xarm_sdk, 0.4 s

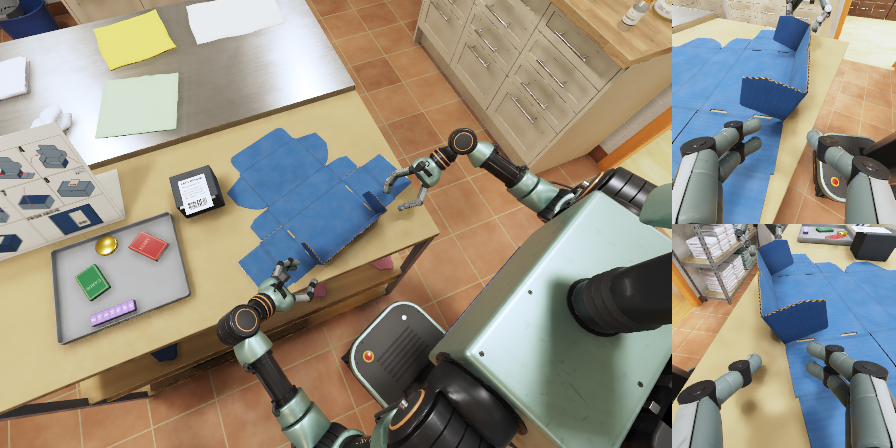R 424 -182 936, 18 78 -60, 98 -18 6, 48, tips 0 -33 145, 12 32 146, -12 32 146. L 439 168 936, 10 -80 -60, -99 -9 -6, 49, tips 0 34 146, 12 -32 146, -12 -32 147. Base. Camera 223 277 1780, 28 -30 -91, -69 -72 2
right.set_servo_cartesian([424.4, -181.7, 935.7, 174.5, -53.2, 84.2])
right.set_gripper_position(326)
right.move_thumb(0.0, -33.2, 145.2)
right.move_index(11.5, 32.4, 146.3)
right.move_middle(-11.5, 32.0, 146.4)
left.set_servo_cartesian([439.2, 168.2, 935.9, -174.7, -53.2, -89.2])
left.set_gripper_position(330)
left.move_thumb(0.0, 33.8, 145.7)
left.move_index(11.5, -32.2, 146.5)
left.move_middle(-11.5, -32.2, 146.6)
base.move(0.0, 0.0, 0.0)

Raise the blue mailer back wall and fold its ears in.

right.set_servo_cartesian([428.8, -187.2, 935.3, 179.8, -52.4, 77.7])
right.set_gripper_position(305)
right.move_thumb(0.0, -28.6, 145.2)
right.move_index(11.5, 27.8, 146.3)
right.move_middle(-11.5, 27.3, 146.4)
left.set_servo_cartesian([443.9, 173.9, 935.1, -180.2, -52.2, -82.0])
left.set_gripper_position(301)
left.move_thumb(0.0, 28.3, 145.7)
left.move_index(11.5, -27.2, 146.5)
left.move_middle(-11.5, -27.2, 146.6)
base.move(0.0, -0.1, 0.0)
